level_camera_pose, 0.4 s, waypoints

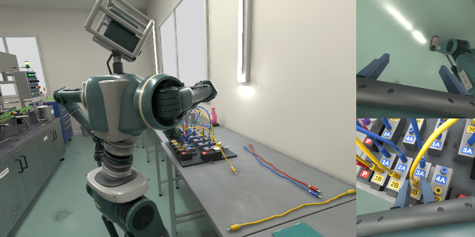R -8 395 1105, 44 77 47, 73 -1 -68, 23. L -477 541 1070, 1 100 -1, 73 -2 -68, 110. Base. Camera 1332, -1 22 97, 100 6 0
R498599526544577547573499432023 L381635517501600499573498432110 B500500500

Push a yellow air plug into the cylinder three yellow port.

R495592522544577547573500432023 L381635517500600500573500432110
